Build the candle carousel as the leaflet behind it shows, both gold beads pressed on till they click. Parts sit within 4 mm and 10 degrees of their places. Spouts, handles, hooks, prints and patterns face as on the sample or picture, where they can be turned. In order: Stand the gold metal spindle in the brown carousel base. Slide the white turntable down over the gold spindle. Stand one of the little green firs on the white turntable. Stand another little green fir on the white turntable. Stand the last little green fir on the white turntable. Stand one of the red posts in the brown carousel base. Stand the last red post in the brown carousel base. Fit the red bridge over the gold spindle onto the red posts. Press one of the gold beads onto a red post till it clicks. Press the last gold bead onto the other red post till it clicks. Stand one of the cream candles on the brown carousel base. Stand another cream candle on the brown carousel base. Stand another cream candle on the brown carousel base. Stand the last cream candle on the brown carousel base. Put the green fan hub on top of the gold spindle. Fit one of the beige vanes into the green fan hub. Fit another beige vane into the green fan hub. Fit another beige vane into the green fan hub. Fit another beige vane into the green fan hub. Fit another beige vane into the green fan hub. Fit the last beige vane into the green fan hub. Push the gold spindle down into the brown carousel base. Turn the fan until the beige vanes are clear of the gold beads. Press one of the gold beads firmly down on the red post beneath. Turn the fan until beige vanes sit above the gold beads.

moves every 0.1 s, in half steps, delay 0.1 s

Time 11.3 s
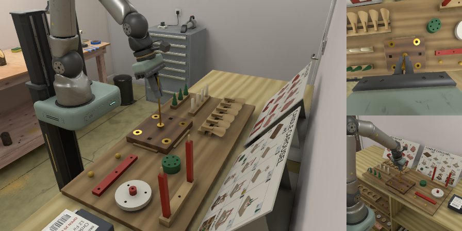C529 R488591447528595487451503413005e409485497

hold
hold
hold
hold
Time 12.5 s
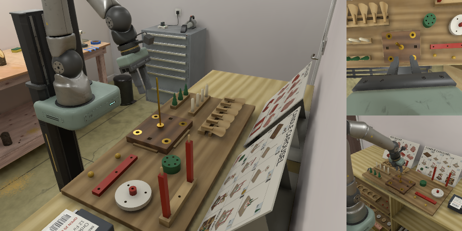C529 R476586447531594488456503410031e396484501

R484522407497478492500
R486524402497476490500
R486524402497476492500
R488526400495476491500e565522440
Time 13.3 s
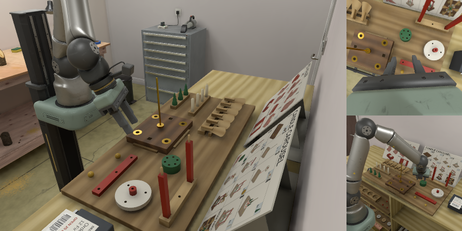C529 R469597405545589498489503401043e419491479

R491530406500476489500
R491532406500476489500
R494534409500476489500
R499542422499480491500
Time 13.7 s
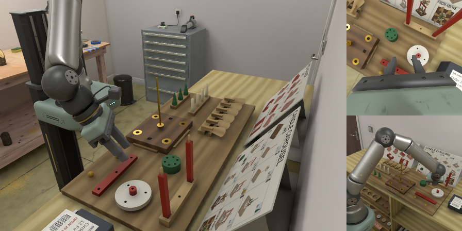C529 R468604384552585507508503400043e425503457

R505548439499484493500
R513546467
R516538487499498497500e515530478
R511522500
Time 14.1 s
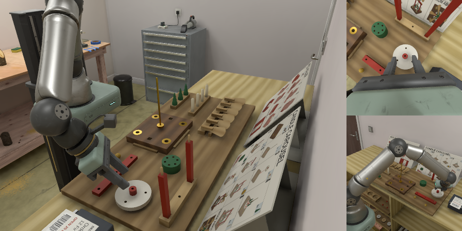C529 R469613373554583513518503402043e426516442

R504508501500500500500
hold
hold
hold
hold
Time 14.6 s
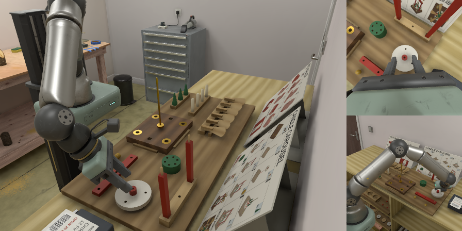C529 R470615373555583512519502402043e428518441

hold
R508516501
R516532504
R519538506
R516532504
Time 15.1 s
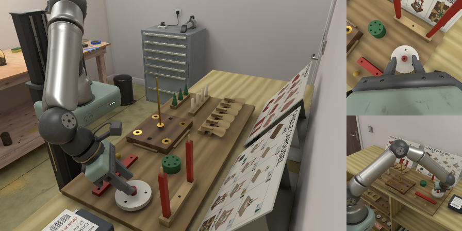C529 R472619373555583513519503402043e429520440

R508518501
hold
R500500500
R500500500500500500460
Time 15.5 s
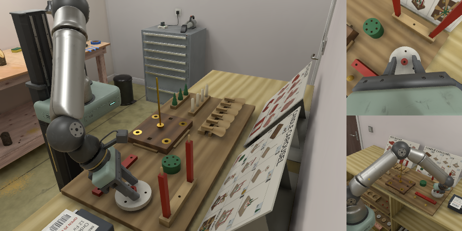C529 R474623374555583513519502402043e430522439

R500500500500500500460
R500500500500500500466
hold
hold
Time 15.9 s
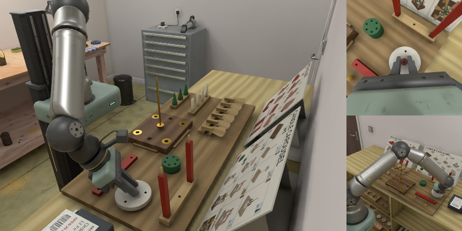C529 R474623374555583513519502402018e430522439

hold
R500476504
R502450512
R504428532
R511420554
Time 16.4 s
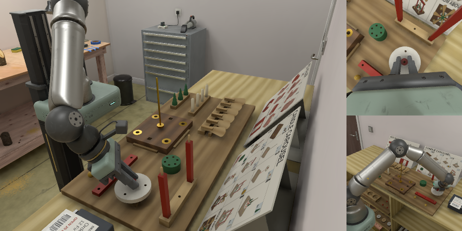C529 R474616376555583512518502402018e429518441

R513416570
R515420575
R515426580e486442578
R517428580
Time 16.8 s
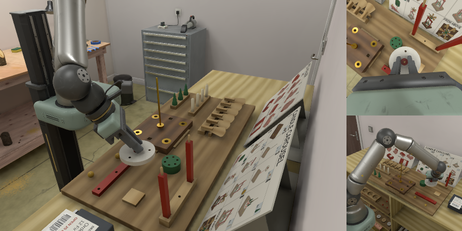C529 R477598391555583512518502402018e426504456

R516428582
R516430582
R518430585
R518430585
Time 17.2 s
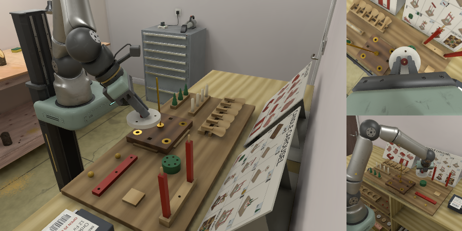C529 R481583409555583512518502402018e420493474

R518432585
R519436587
R518440589
R517448591
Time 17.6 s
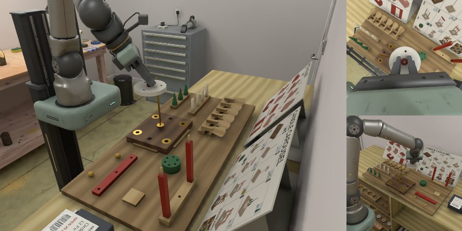C529 R485568428555583512518502402018e408486490

R516468584
R513488570
R508512544
R504530521
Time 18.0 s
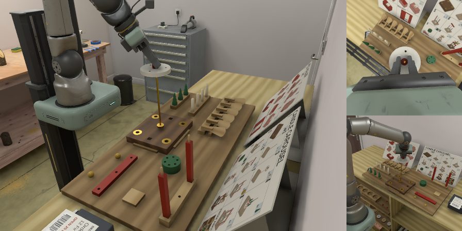C529 R488563445555583512519502402018e398484499

R501524507
hold
R500500500
hold
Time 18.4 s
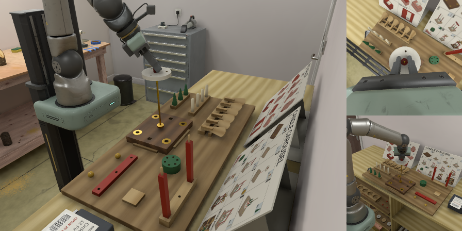C529 R488566446555583512519502402018e398484500

hold
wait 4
R498502499
R498506499
R498510499
